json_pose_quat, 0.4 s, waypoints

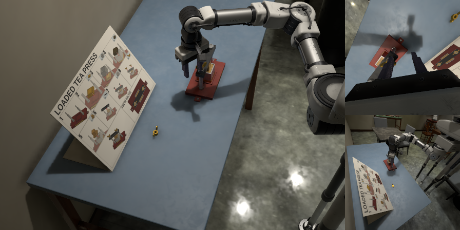R 718 -67 149, -1 -1 -100, 43 90 -1, 48. Base. Camera 236 787 1127, 35 -51 -78, -86 -51 -6
{"arm": {"position": [0.718, -0.067, 0.149], "rotation": [0.005, -0.222, -0.975, 0.006], "gripper": 0.048}, "base": [0.000, 0.000, 0.000]}

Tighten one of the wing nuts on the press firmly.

{"arm": {"position": [0.730, -0.091, 0.148], "rotation": [0.007, -0.077, -0.997, 0.002]}, "base": [0.000, 0.000, 0.001]}
